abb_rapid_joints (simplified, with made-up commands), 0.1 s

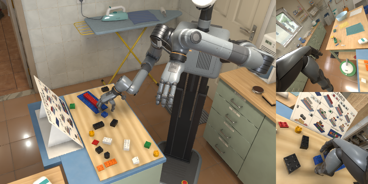R joints -39 17 0 123 -18 -68 72, 298 -452 64, 2 0 -100, 43 -90 1, 52, tips 16 13 124, 27 81 124, 6 81 124, -13 40 67. L joints 104 40 -62 75 -107 91 -124, 592 -45 539, 0 0 -100, -100 0 0, 96, tips 17 13 122, 29 -106 123, 6 -107 125, -18 -107 121. Torso joints 831. Camera 1415 115 1191, -75 -25 -62, -35 93 5
T_ROB_R: MoveAbsJ [-39.2,17.3,0.2,122.8,-17.5,-68.2,71.7], v10, fine, tool0;
T_ROB_R: g_MoveTo 52.1;
T_ROB_R: Set_thumb [16.3,12.6,123.7];
T_ROB_R: Set_index [26.7,81.2,124.2];
T_ROB_R: Set_middle [5.6,81.2,124.4];
T_ROB_R: Set_ring [-13.1,39.9,66.6];
T_ROB_L: MoveAbsJ [103.8,39.6,-62.0,75.4,-107.2,90.7,-123.7], v10, fine, tool0;
T_ROB_L: g_MoveTo 96.0;
T_ROB_L: Set_thumb [16.9,12.6,122.0];
T_ROB_L: Set_index [29.1,-106.0,123.5];
T_ROB_L: Set_middle [5.6,-106.9,124.6];
T_ROB_L: Set_ring [-18.0,-107.0,121.0];
Set_torso [830.6];

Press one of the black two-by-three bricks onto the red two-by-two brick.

T_ROB_R: MoveAbsJ [-33.5,13.4,-3.5,120.7,-24.3,-77.8,79.0], v300, fine, tool0;
T_ROB_R: g_MoveTo 52.2;
T_ROB_R: Set_thumb [16.6,13.3,124.3];
T_ROB_R: Set_index [26.5,81.3,124.2];
T_ROB_R: Set_middle [5.6,81.3,124.3];
T_ROB_R: Set_ring [-13.2,39.8,66.7];
T_ROB_L: MoveAbsJ [103.7,39.6,-62.0,75.5,-107.2,90.7,-123.6], v10, fine, tool0;
